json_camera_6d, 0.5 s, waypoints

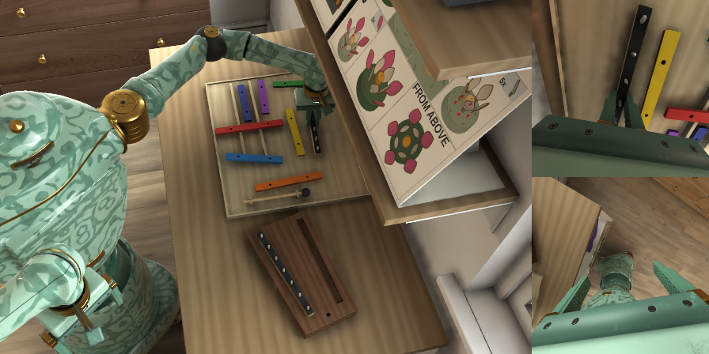R -313 264 937, 0 58 82, -61 65 -46, 110. L 139 -167 1558, 1 58 81, -100 8 -4, 15. Base. Camera 1206, 0 -58 -82
{"right": {"position": [-0.313, 0.264, 0.937], "rotation": [0.793, 0.497, -0.353, -0.609, 0.647, -0.458], "gripper": 0.110}, "left": {"position": [0.139, -0.167, 1.558], "rotation": [0.088, 0.810, -0.580, -0.996, 0.076, -0.045], "gripper": 0.015}, "base": [0.000, 0.000, 0.000]}

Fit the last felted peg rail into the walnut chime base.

{"right": {"position": [-0.313, 0.264, 0.937], "rotation": [0.793, 0.496, -0.354, -0.609, 0.647, -0.458], "gripper": 0.110}, "left": {"position": [0.138, -0.172, 1.478], "rotation": [0.125, 0.806, -0.578, -0.992, 0.104, -0.069], "gripper": 0.000}, "base": [0.000, 0.000, 0.000]}
